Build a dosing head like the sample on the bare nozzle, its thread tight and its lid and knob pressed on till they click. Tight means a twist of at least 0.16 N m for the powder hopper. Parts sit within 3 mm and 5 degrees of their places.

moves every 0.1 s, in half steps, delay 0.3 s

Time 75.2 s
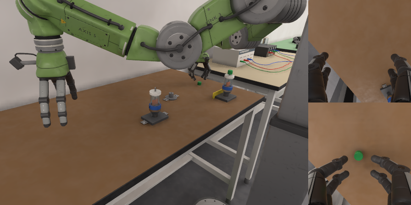C525 R566591536500600500403500477048t519468647i518532647m482532647r482468646e592524463 L439559371500600500482500598126t518574647i518426647m482426647r482574647e513517367

hold
R500508500t500503500i500497500m500497500r500502500
R501518502t500509500i500492500m500491500r500508500
R502524499t500512500i500488500m500488500r500512500
R503524498t500513500i500488500m500488500r500512500
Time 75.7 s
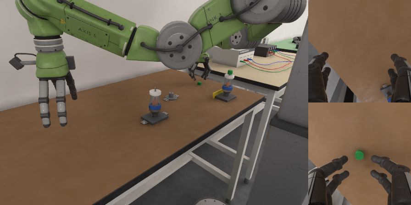C525 R566590536500600500403500477048t519468647i518532647m482532647r482468646e592524463 L439559370500600500482500598126t518574647i518426647m482426647r482574647e513517367

R502518499t500506500i500489500m500489500r500511500
R502512499t500505500i500495500m500494500r500505500
Rt500501500i500500499m500496500r500504500
R502502499498500501500t500507498i500493497m500494497r500505498
Rt500511495i500485494m500487494r500512495
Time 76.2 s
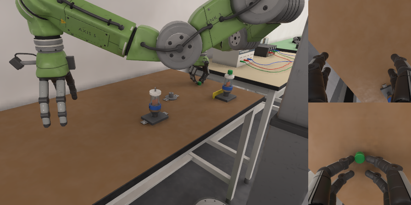C525 R566596536500600500403500477020t519483647i518519647m482518647r482482646e591525464 L439559371500600500482500598126t518574647i518426647m482426647r482574647e513517367

R502500499500500500500t500515494i500479492m500483492r500517493
Rt500513494r500512494
Rt500514494i500478491r500509496
R501496497i500479492
R498480492
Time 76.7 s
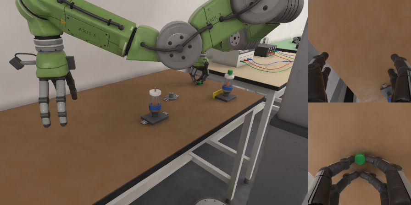C525 R566597536500600500403500477016t519485646i518517646m482505642r482493643e591525464 L439559371500600500482500598126t518574647i518426647m482426647r482574647e513517367

R491464485
R476458463
R458460439t500513495i500480492m500493497r500507497
R442462427
R432462429i500481493
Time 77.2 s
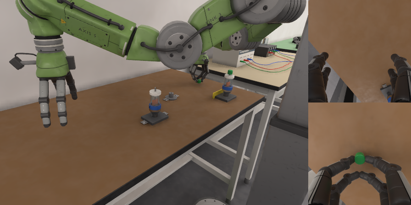C525 R564592534500600500403500477016t519485646i518517646m482505642r482493643e592525462 L439559371500600500482500598126t518574647i518426647m482426647r482574647e513517367

R426462435t500513495i500482493
R422464440t500512495m500494497r500506497
R419468439i500483494m500495498r500505498
R421468435
R425470430t500511496
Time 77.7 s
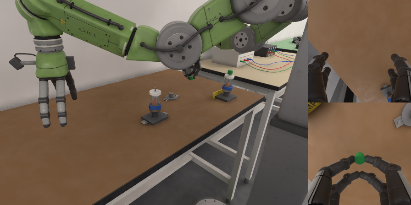C525 R547582516500600501403500477016t519485647i518517646m482505642r482493643e591525452 L439559370500600500482500598126t518574647i518426647m482426647r482574647e513517367

R430472426r500505498
R434472421i500484494m500496498r500504498
R437474419t500511496m500496499e482488485
R441476414t500510496i500485495m500497499r500503499
R446476411i500486495
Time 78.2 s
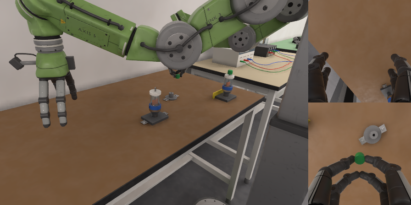C525 R527574498500600500403501477016t519485647i518517647m482505643r482493643e586523449 L439559370500600500482500598126t518574647i518426647m482426647r482574647e513517367

R453476407m500498499r500502499
R459476405t500509496i500487495
R466476404r500502499
R469476402
R475476401t500510496i500485494m500497498r500504498
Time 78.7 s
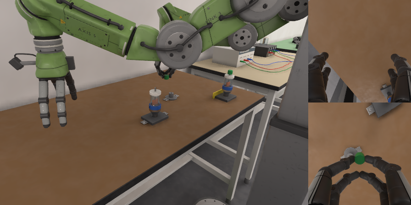C525 R512567474500600501403500477017t519485647i518517647m482506643r482492643e581521444 L438559370500600500482500598126t518574647i518426647m482426647r482574647e513516367

R481478399t500511496i500484494m500495498r500505498
R482482404t500512495i500483493r500506497
R480486412i500482493m500494497
R480490432
R483496456i500483493
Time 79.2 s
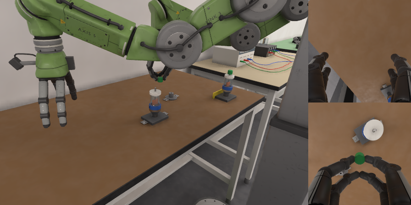C525 R505562447500600501403500477016t519485646i518517647m482505643r482493643e579520438 L438559370500600500482500598126t518574647i518426647m482426647r482574647e513516367

R490498480
hold
hold
hold
hold
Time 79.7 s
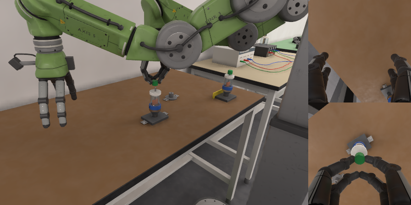C525 R500560434500600500403500477016t519485646i518517646m482505642r482493643e574519435 L438559370500600500482500598126t518574647i518426647m482426647r482574647e513516367

R504506500t500513495i500482492m500494497r500507497
R505512501
R504514500
R503512501
R503512501
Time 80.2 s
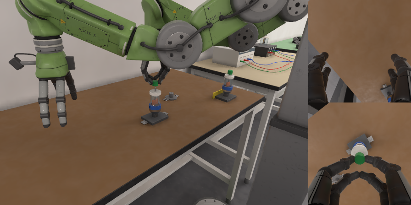C525 R500561434500600500403500477016t519485646i518517646m482505642r482493643e574520435 L439559370500600500482500598126t518574647i518426647m482426647r482574647e513516367

R503510501
R503508501
R503508501
R503508501
R504508500
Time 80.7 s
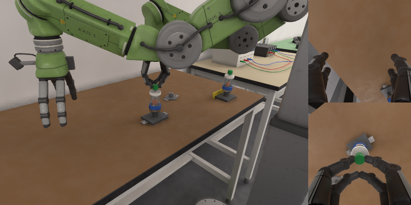C525 R500565434500600500403500477016t519484647i518516646m482505642r482493643e575522435 L438559370500600500482500598126t518574647i518426647m482426647r482574647e513516367

Ri500482493
R504506500m500493497
Ri500481493r500508497
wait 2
R504502500t500507497i500490497m500496498r500504498
R504500500t500499500i500499500m500499500r500499500
